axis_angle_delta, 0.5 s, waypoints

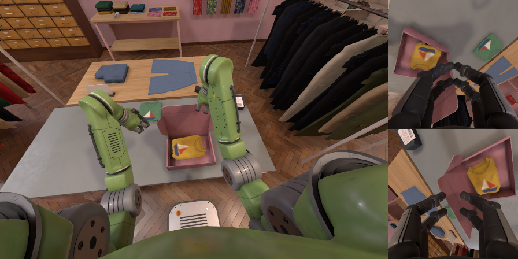R 534 -107 384, 41 2 -91, -84 41 -37, 26, tips 19 -21 147, 18 21 147, -18 21 147, -18 -21 146. L 503 195 314, 37 -18 -91, 81 55 22, 0, tips 18 8 147, 18 -6 147, -18 -7 147, -18 7 147. Base. Camera 103 -8 827, 55 -7 -83, -12 -99 0

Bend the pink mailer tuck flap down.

right position: 1.9 3.3 0.0; rotation: -0.43 0.12 0.89 13.6; thumb: 0.0 0.0 -0.1; index: 0.0 0.0 0.0; middle: 0.0 0.0 0.0; ring: 0.0 0.0 0.0
left position: 0.9 0.9 -0.8; rotation: 0.23 0.02 -0.97 16.5; thumb: 0.0 -0.6 -0.1; index: 0.0 0.7 -0.3; middle: 0.0 0.8 -0.3; ring: 0.0 -0.8 -0.3
base: 0.0 0.0 0.0
